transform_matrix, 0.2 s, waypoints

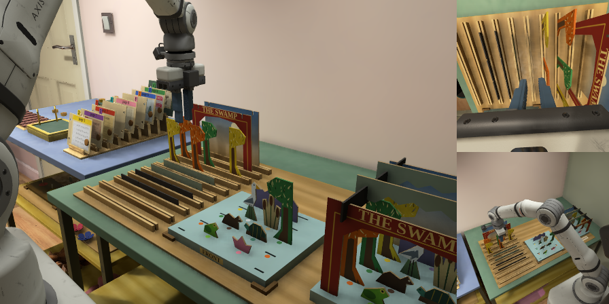R 597 304 170, 1 0 -100, 100 3 1, 19. Base. Camera 21 -421 411, 67 66 -34, 70 -71 -1
matrix: -0.033 0.999 0.007 0.597 0.999 0.033 0.001 0.304 0.001 0.007 -1.000 0.170; gripper: 0.019
base: 0.000 0.000 0.000

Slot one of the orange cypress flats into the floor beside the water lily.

matrix: -0.033 0.999 0.007 0.608 0.999 0.033 0.000 0.305 0.000 0.007 -1.000 0.179
